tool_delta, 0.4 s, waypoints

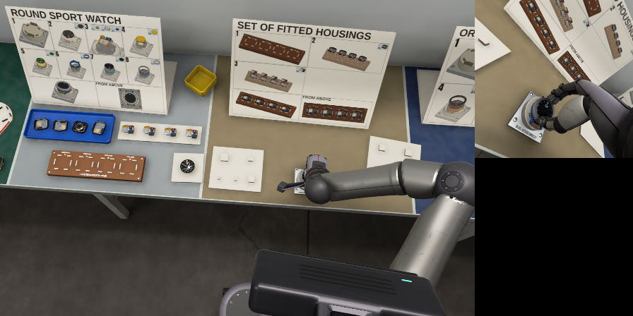R 185 1114 386, -1 100 -1, 23 1 97, 32, tips 10 15 104, 20 59 105, 6 62 105, -8 36 48. Base. Camera 1165, -1 93 36, 100 1 0

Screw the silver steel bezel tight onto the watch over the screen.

R498498500499500624485t504520495i499493498m500490497r500499501 B500500500
